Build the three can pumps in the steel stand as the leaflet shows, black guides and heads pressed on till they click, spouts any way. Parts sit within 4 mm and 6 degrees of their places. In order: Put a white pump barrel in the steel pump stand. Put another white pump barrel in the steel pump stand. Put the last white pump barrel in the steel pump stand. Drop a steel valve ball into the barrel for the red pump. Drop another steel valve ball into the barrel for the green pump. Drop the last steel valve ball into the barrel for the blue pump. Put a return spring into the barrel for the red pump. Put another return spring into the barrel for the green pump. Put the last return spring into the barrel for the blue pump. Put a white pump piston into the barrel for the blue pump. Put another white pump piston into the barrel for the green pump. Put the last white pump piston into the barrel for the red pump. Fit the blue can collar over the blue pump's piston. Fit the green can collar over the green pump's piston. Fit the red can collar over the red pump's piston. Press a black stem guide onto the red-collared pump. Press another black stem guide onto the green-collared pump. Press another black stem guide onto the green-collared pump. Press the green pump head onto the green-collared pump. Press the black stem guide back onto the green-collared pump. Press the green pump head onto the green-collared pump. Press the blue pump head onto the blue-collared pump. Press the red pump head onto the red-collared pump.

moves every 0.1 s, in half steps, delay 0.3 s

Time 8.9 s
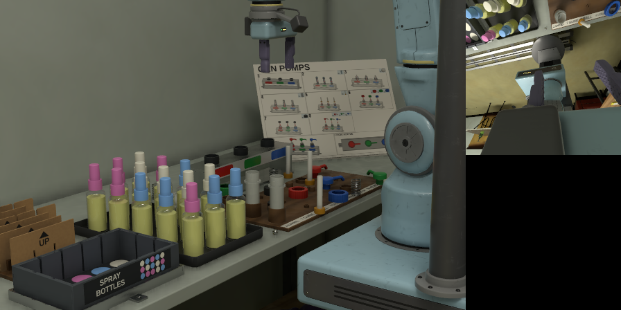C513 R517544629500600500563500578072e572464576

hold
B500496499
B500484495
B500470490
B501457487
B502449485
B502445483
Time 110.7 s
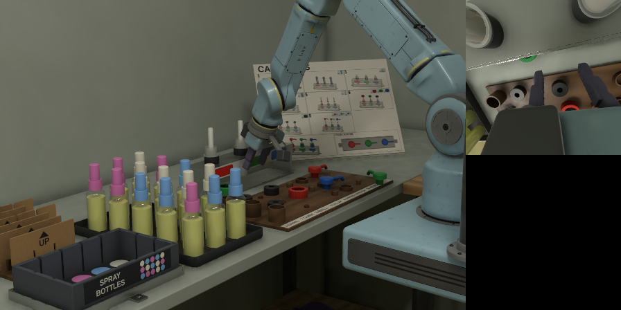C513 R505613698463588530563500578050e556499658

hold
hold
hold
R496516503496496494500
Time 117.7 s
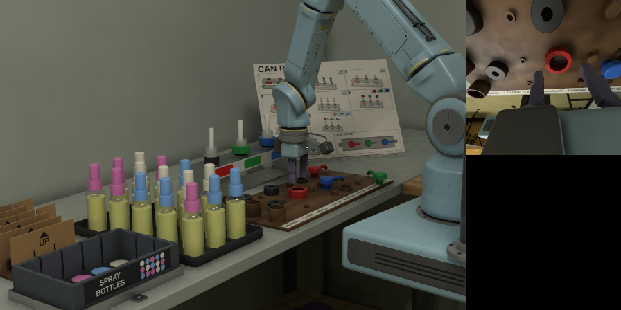C513 R535616685500600500549500587053e559493653

R500534500
R502534501
R501522503502500501486
R501512503
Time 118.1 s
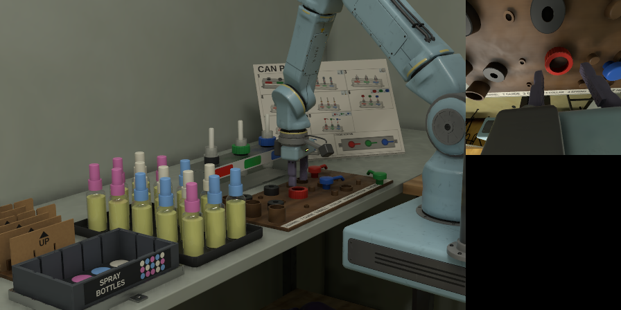C513 R535620685500600500548500588053e557496655

R501504503
hold
hold
R500500500500500500492
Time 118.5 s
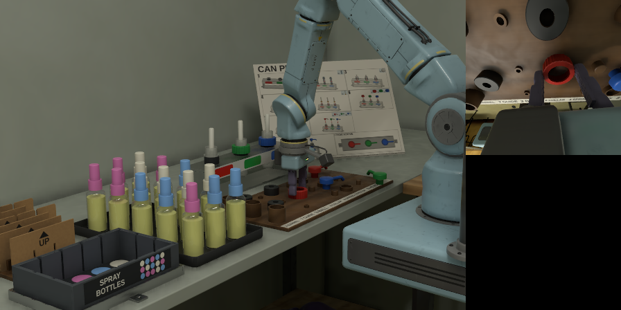C513 R535623685500600501548500588045e556498657

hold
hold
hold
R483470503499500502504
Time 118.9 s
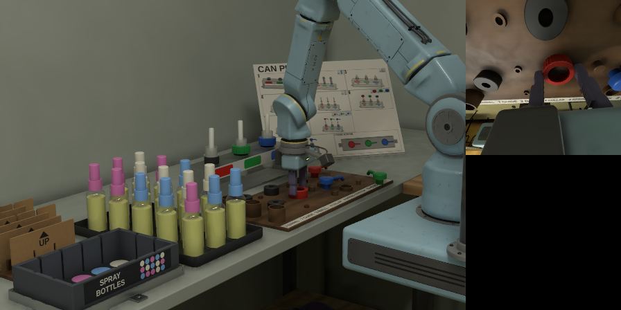C513 R535623685500600501548500588044e556498657

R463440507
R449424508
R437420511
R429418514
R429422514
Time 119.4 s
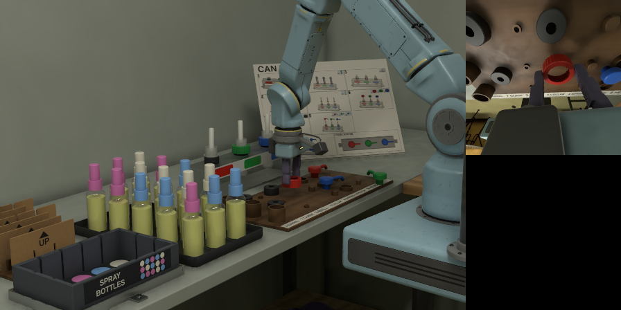C513 R529612687499600500548500587045e557493651

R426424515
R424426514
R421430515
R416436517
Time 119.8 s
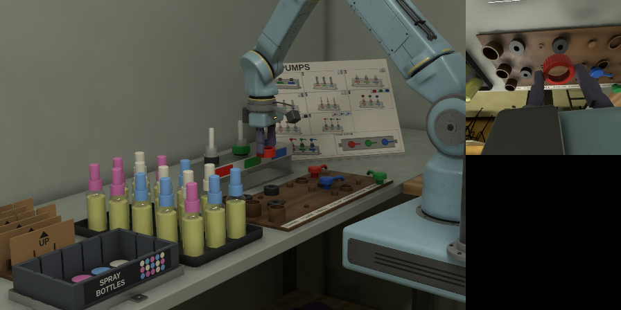C513 R513595690499600500548500587045e555490645

R416450517
R419470516
R433504514
R453540510
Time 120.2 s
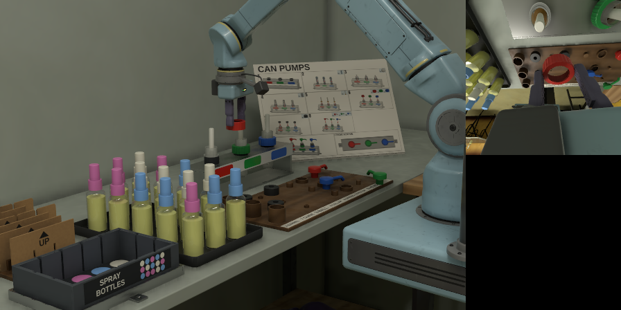C513 R495581694500600500548500588044e549494644

R479566507
R498572504500500500500
R505546503
R502516501
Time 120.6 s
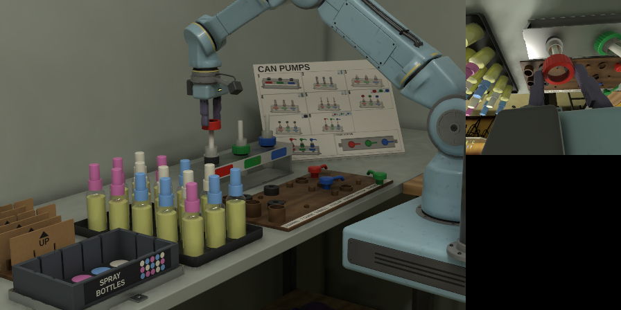C513 R484587697500600500548500587044e541504648

hold
hold
R500516500
R500532500
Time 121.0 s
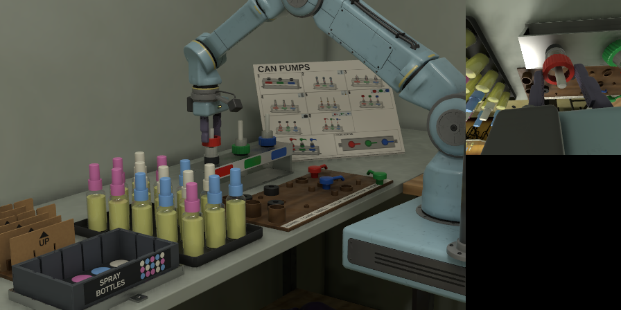C513 R485593697500600500548500587044e540506649

R500534500498500499500
R500524500
R500518500
R500520500
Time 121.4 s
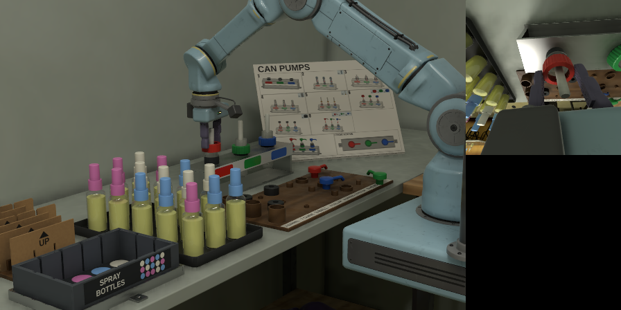C513 R485599697500600500548500587044e539508650

hold
R500504500
hold
hold
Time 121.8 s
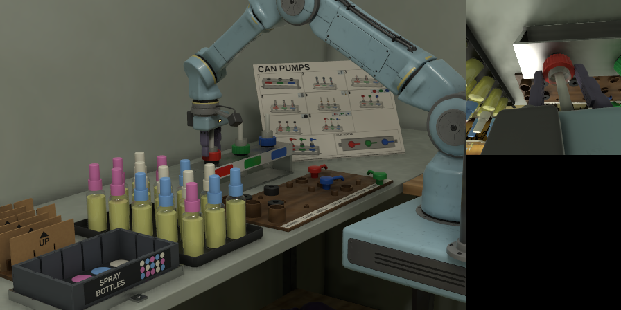C513 R485602697500600499548500588044e538510651

R500500500500500500510
R500500500500500500508
hold
hold
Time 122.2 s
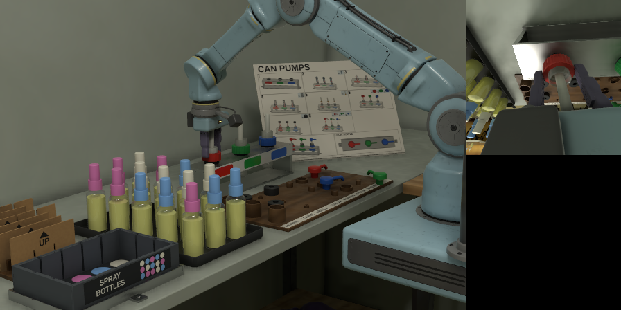C513 R485602697500600500548500588045e538510651

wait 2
R516488486
R535480466
R551496447
R558526437500500500493
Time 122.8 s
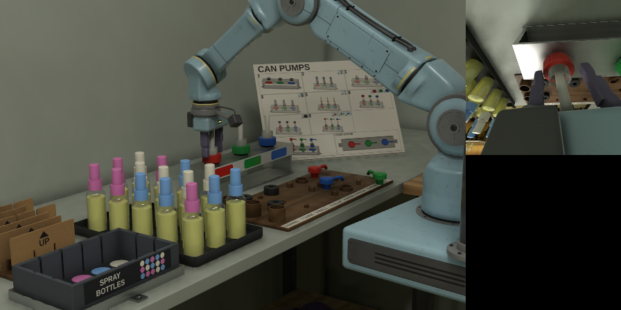C513 R485602697500600499548500588052e539508650

R559548431
R551558432
R539562443
R527556458
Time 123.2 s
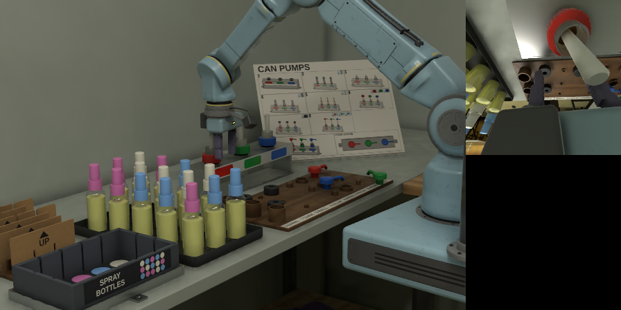C513 R496604684500600500549500587046e544499644

R515532478
R504510493
hold
hold
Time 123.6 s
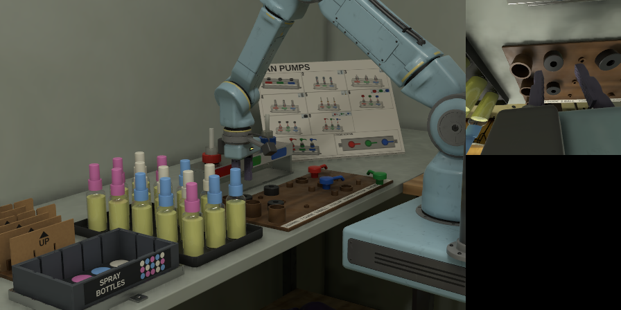C513 R504616673500600499549501587045e542500643

R499520502
R501536503503500499500
R501538503
R502528501500500500487
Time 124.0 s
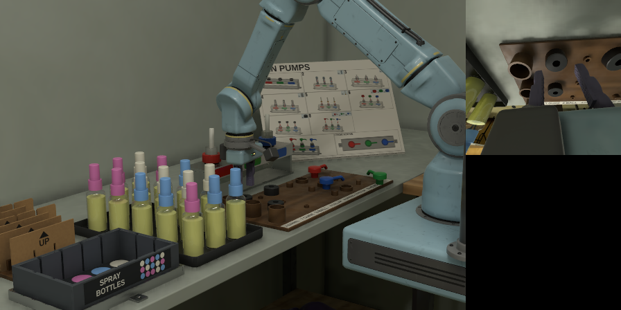C513 R504618673500600500548500588045e541501644

R501516503
R501506503
hold
hold
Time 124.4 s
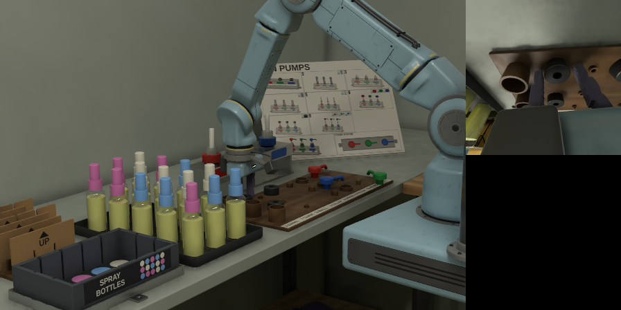C513 R504625673500600500548500588037e539505645

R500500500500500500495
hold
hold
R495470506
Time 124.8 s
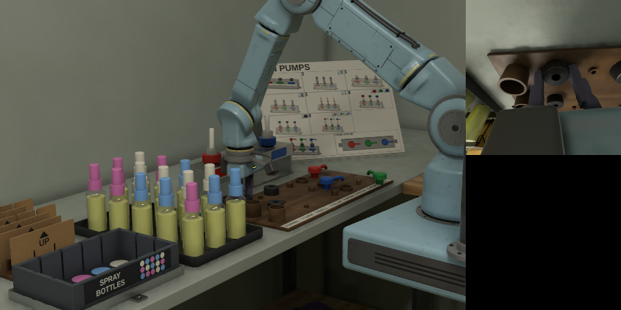C513 R504625673500600500548500588036e539505645

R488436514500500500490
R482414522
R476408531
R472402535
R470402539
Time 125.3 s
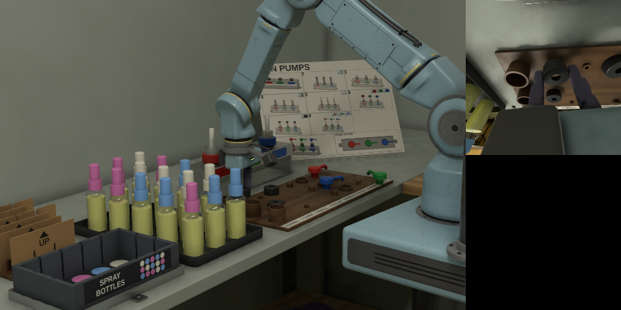C513 R503615675500600500548500587036e543499643

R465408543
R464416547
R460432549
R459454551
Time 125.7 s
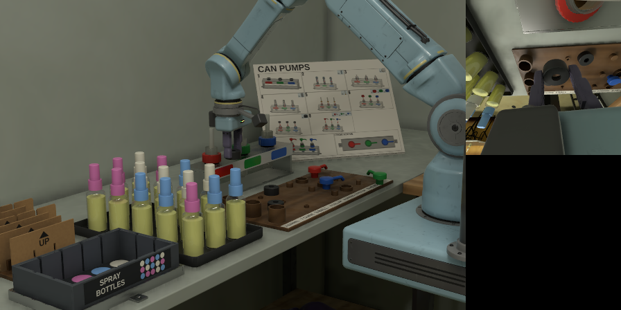C513 R496594684500600500548500587037e547494642

R465488543
R473512533
R484514519
hold
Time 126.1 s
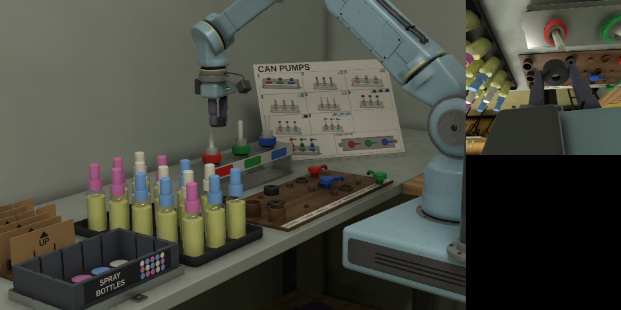C513 R488581695500600500548500587036e545499646

R501500498
hold
hold
hold
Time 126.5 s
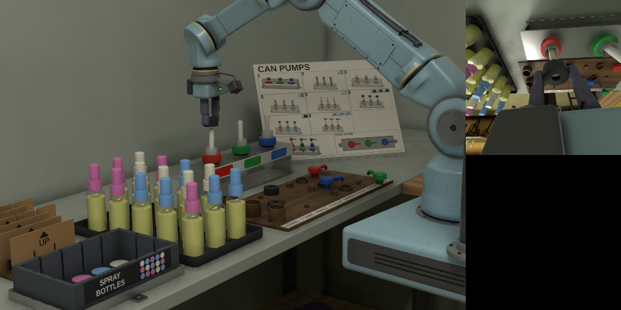C513 R485583698500600500548500587036e543502648

R500502500
R500506500
R500516500498500499500
R500526500
R500534500
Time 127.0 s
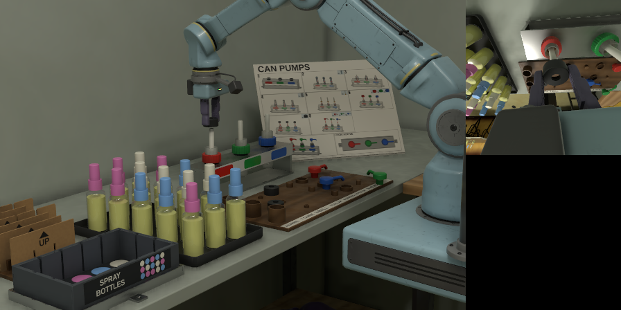C513 R485584698500600500548500587036e543503648

R500538500
R500542500
R500544500
R500540500
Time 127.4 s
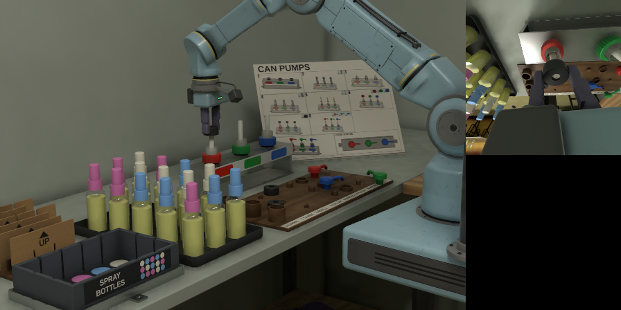C513 R485591698501600499548500588036e541505650

R500532500
R500526500
R500522500
R500530500
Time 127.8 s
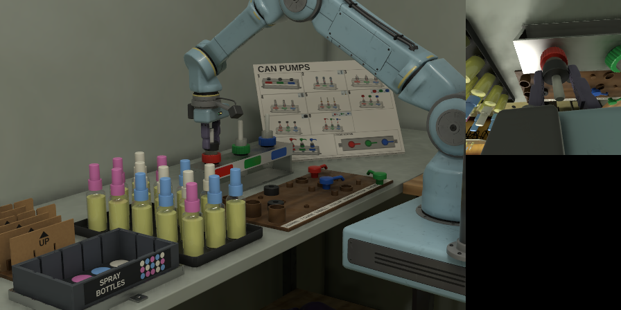C513 R485599698501600499548500587036e539509651

R500536500
R500534500
hold
R503524499
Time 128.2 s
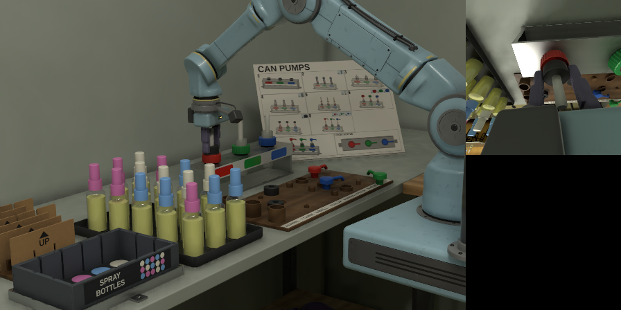C513 R485601698500600501549499587037e539510651

hold
R501520498
R501510498
R501500498498500499510
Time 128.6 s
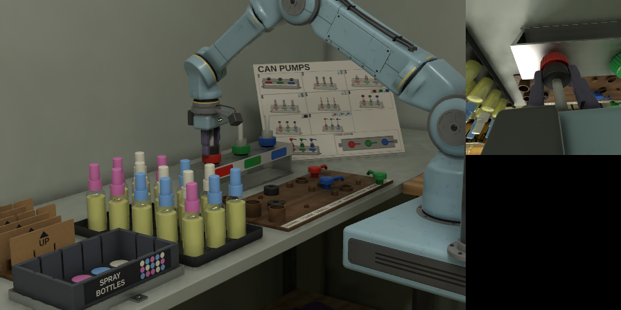C513 R485601698500600501549499587035e539510651

R501496498498500499508
hold
hold
hold
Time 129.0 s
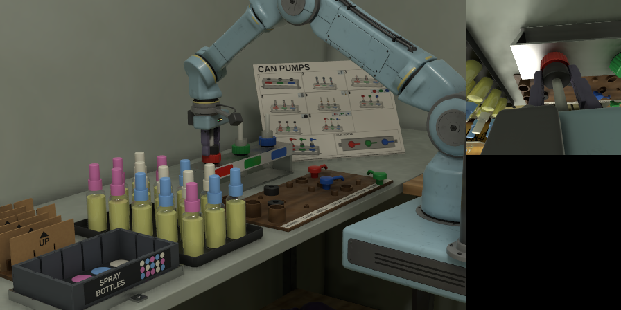C513 R485601698501600500549500587044e539510651

hold
R515494487
R531490473e516462477
R550494458
R562508446
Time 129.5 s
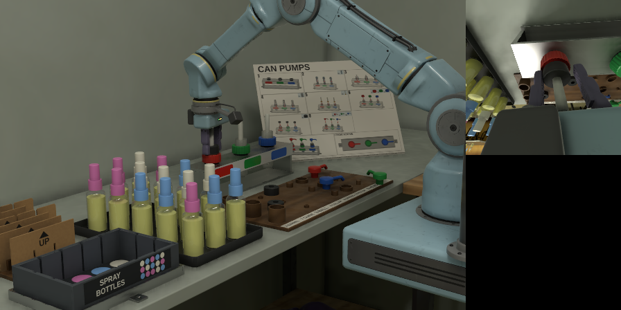C513 R486601698501600500549500587044e540508651

R572518435
R570526430
R569534427500500500500
R569538427
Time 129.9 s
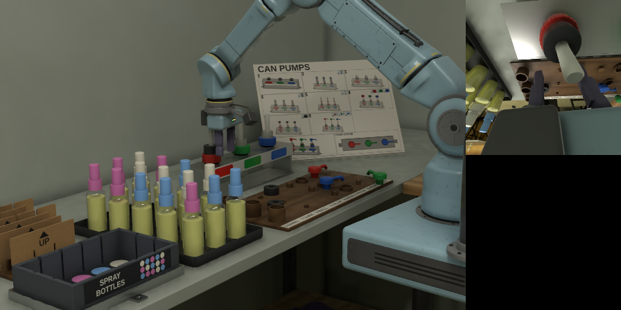C513 R497601687500600500549500587044e545497644

R566538430
R558540437500500500500
R544540450
R533536465
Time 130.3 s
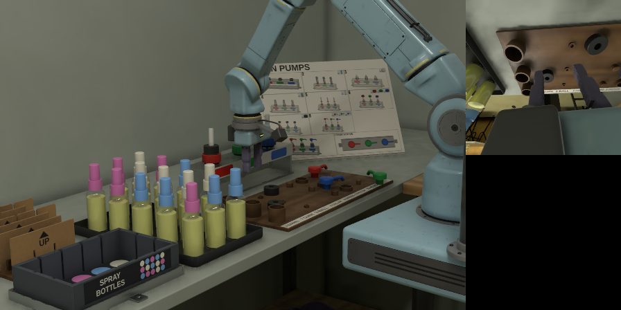C513 R512608671500600500549500587044e549491639

R516520481
R504506495
hold
hold
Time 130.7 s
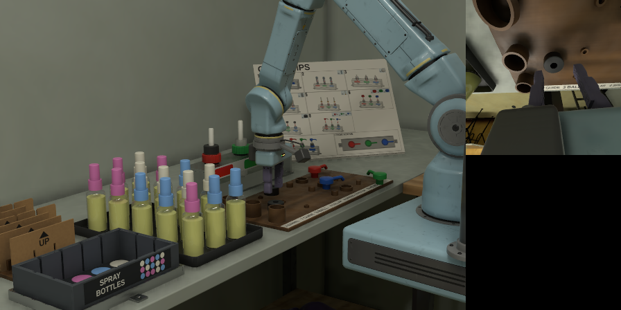C513 R521616661500600500549500587044e548491638

R499518497
R499536497
R500540500
R503528504500500500489
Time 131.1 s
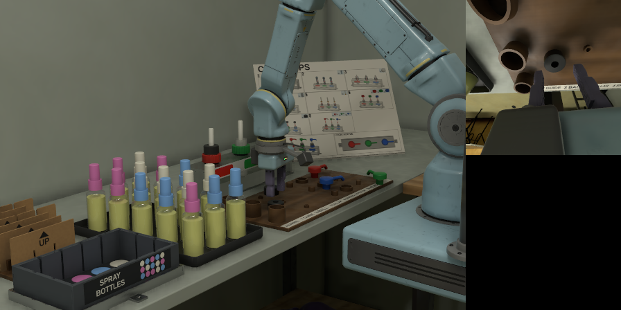C513 R521618660500600500549500587044e547492639

R503514504
hold
hold
hold
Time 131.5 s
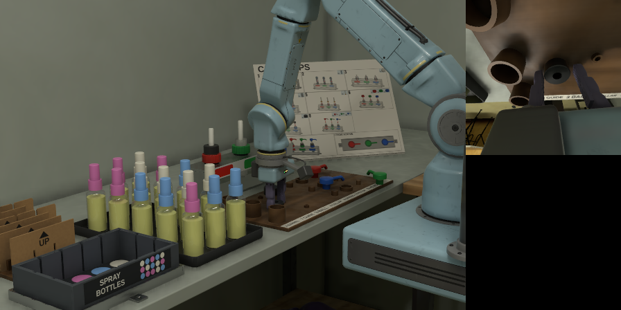C513 R521624661500600500549500587037e544497642

R499500502500500500494
hold
hold
hold
